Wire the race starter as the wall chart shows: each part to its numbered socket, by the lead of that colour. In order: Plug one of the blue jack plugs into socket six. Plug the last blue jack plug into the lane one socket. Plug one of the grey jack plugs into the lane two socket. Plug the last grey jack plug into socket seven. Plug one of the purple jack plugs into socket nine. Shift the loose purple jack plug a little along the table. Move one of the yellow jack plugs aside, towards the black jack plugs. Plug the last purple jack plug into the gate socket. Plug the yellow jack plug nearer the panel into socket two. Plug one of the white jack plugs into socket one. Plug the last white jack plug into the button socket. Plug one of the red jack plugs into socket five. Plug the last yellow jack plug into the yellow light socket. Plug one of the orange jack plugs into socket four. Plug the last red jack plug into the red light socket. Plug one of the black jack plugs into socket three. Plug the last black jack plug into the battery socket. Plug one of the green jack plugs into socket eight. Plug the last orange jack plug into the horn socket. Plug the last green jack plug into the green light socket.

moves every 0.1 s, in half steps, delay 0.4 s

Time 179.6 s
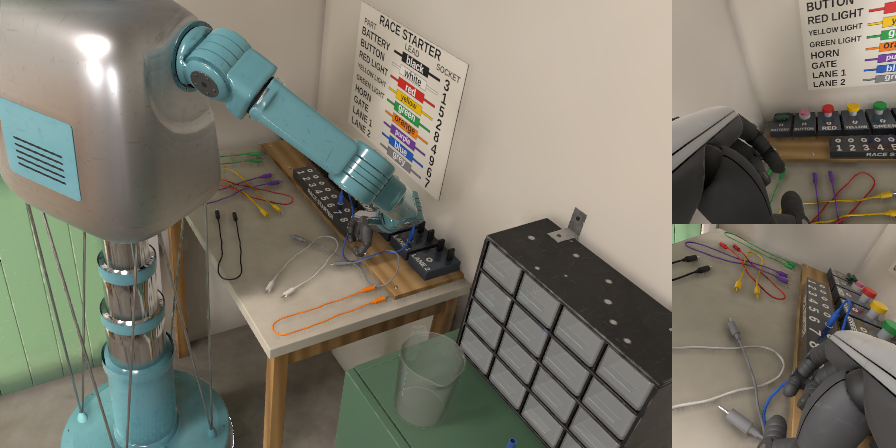C535 R531736562468594492475500597013t517528606i518566608m506544574e525645499 L426673629542586472445500417012t517472607i517434608m506456574e338674596

R487538494499504510500
R491532494498502504500
R496520498
R499512498
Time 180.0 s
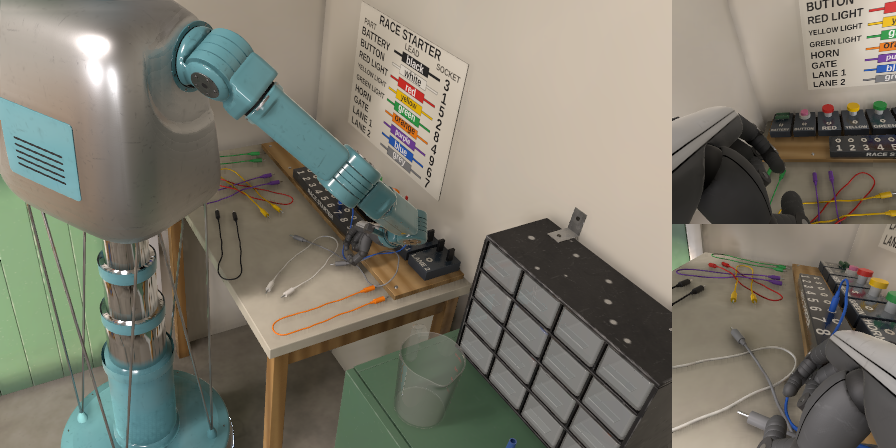C535 R528742561447585492484500599013t517528606i518566608m506544574e520653508 L426673629542586472445500417012t517472607i517434608m506456574e338674596

R500508500e484506541
Re489504531
hold
hold
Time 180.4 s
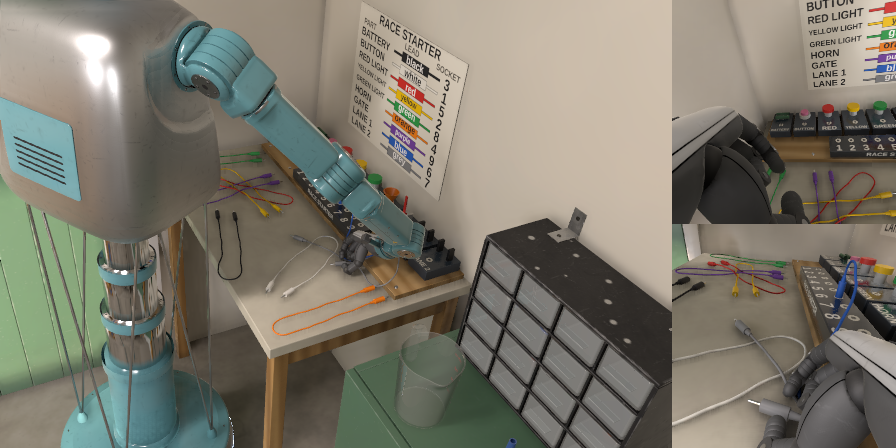C535 R526747560444583492486500599013t517528606i518566608m506544574e514659520 L426673629542586472445500417012t517472607i517434608m506456574e338674596

hold
Rt500505500i500495500
hold
hold
